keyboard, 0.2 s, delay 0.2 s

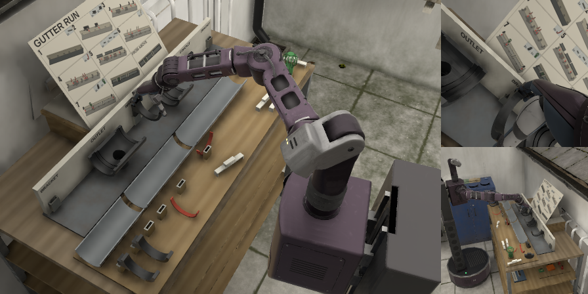R -202 1004 1028, 1 100 -1, -87 2 48, 81, tips 13 -16 101, 18 95 101, 3 92 104, -11 87 102, -23 85 88. Base. Camera 1116, 1 75 66, 100 -2 0

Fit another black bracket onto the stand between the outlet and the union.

> a1 s1
